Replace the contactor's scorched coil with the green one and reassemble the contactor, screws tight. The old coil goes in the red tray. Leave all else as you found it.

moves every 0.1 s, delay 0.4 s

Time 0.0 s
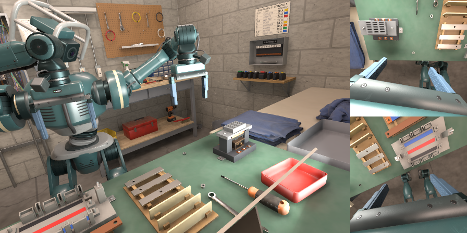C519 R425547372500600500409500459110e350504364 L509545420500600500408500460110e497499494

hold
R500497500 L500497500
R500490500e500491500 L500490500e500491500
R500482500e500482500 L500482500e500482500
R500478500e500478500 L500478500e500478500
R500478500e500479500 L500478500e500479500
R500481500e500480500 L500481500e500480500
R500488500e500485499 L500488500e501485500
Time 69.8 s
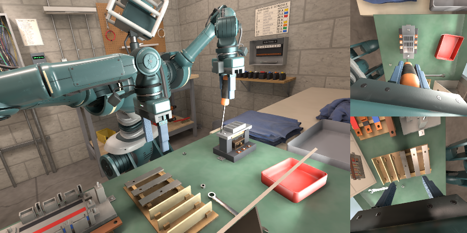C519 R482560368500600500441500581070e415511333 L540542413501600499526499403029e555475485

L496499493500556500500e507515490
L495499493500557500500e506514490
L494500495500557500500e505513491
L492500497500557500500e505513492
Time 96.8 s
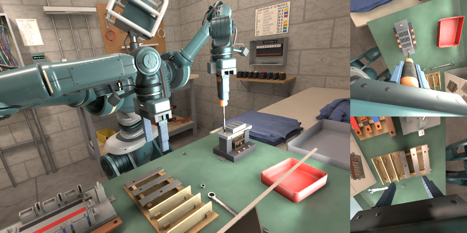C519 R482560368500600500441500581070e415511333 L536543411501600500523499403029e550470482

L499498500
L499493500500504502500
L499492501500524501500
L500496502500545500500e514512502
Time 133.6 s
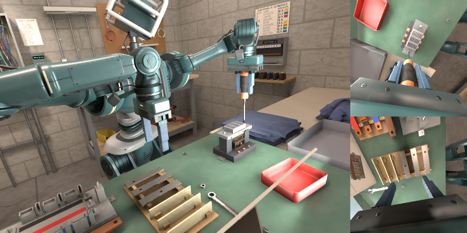C519 R482560368500600500441500581070e415511333 L559544428501600500414501551033e571498502

L499506499500442501500e496492500
L499506499500442501500e496491500
L499506499500442501500e496491499
L499506498500442501500e495491498
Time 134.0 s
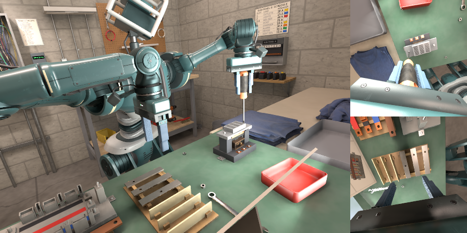C519 R482560368500600500441500581070e415510333 L558544428501600500405501468033e569493502

L499506498500443501500e495491498
L500506498500442501500e494490498
L500506498500442501500e494490498
L501506498500446501500e494491498
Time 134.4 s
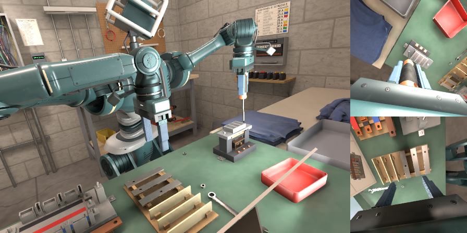C519 R482560368500600500441500581070e415510333 L558544427501600500454500411033e567489502

L501506498500466501500
L500506499
hold
hold
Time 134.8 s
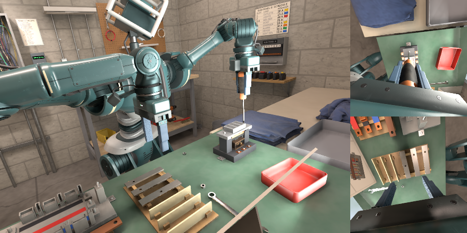C519 R482560368500600500441500581070e415511333 L558544426501600500548500412033e563483501

L500499500
L500493500499503501500
L499491501499524501500
L499495502500546500500
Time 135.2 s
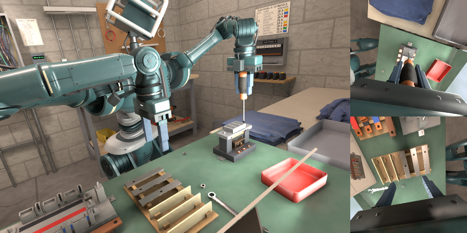C519 R482560368500600500441500581070e415511333 L558544426501600501564500423033e563482500

L500499502500555500500e506509501
L500500502500556500500
L499499503500556500500
L500499503500557500500
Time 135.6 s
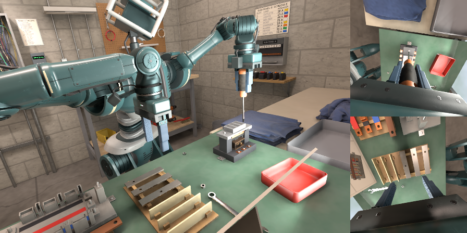C519 R482560368500600500441500581070e415511333 L558542427500600500532500405033e564485501

L501499502500557500500e505510500
L501500502500557500500
L502500501500557499500e504509500
L502500501500557500500
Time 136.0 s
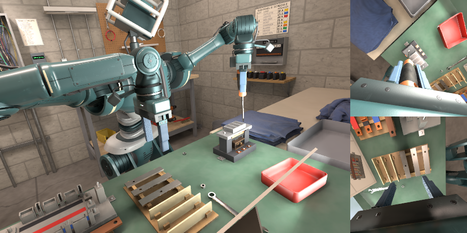C519 R482560368500600500441500581070e415511333 L557542428500600500459500409033e567489502

L502499501500556500500
L502499500500556500500e503507499
L502499500500557500500
L501499499500557500500
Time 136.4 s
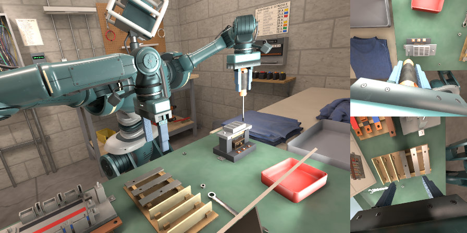C519 R482560368500600500441500581070e415511333 L558542428500600500401500485033e569495502

L501500499500557500500e503509497
L501500499500557500500
L501499498499557500500
L500499498500557500500e502506497
